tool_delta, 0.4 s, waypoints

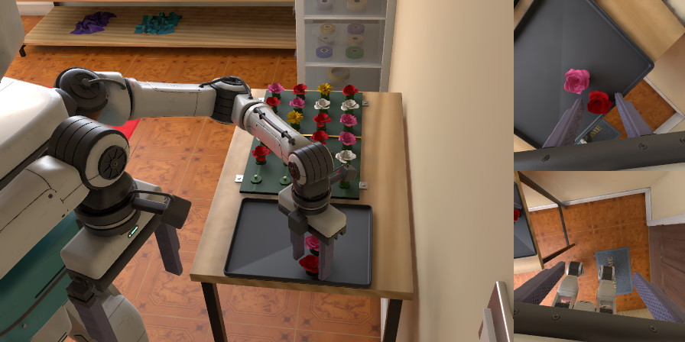R -192 589 421, 0 100 0, -44 0 -90, 128. L 45 858 696, -1 100 0, 66 0 -75, 60. Base. Camera 889, -5 66 75, 100 7 0

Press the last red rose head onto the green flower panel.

R500500500 L500500502500500500471 B500500500
